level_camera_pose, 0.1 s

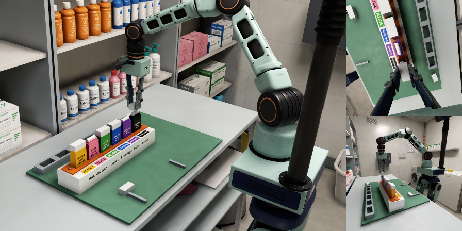R -108 655 1430, -1 100 1, -85 -1 53, 24. Base. Camera 847, 3 44 90, 100 -6 0
R473664608499600501415499553024 B500500500

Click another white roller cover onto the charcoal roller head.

R473664606499600501415499553001
